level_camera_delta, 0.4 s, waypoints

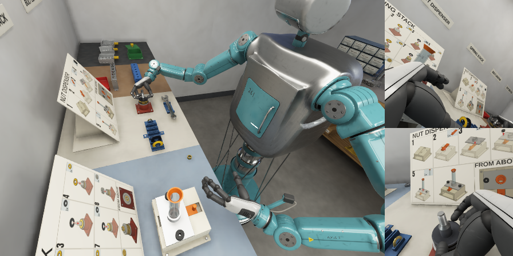R -221 575 809, 27 61 -75, -94 -1 -35, 28, tips 16 17 107, 16 75 107, 6 45 64. L 143 486 288, -39 6 92, 90 21 37, 96, tips 15 12 123, 21 -106 124, 4 -106 125. Base. Camera 641, 7 69 72, 100 -10 0

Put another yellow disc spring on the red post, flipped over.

R500500500500500500497t500501500i500499500m500500500 L500500500
